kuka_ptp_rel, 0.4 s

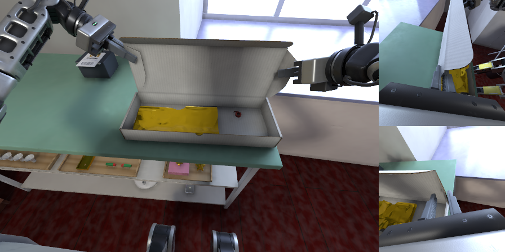R joints 52 63 -45 124 -129 62 36, 518 -216 172, 77 27 -58, 34 -94 1, 26. L joints 65 43 -39 67 -68 94 -67, 538 215 182, 2 -82 -57, -100 -2 0, 5. Torso joints 316. Base. Camera 116 8 404, 63 7 -77, 10 -99 0

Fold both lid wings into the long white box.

R: PTP_REL {A1 -2.45, A2 9.18, A3 1.97, A4 -6.20, A5 28.18, A6 -12.97, A7 -31.08}
R: GRIP(30.8)
L: PTP_REL {A1 0.01, A2 -0.02, A3 0.00, A4 -0.05, A5 -0.01, A6 0.01, A7 -0.02}
L: GRIP(0.0)
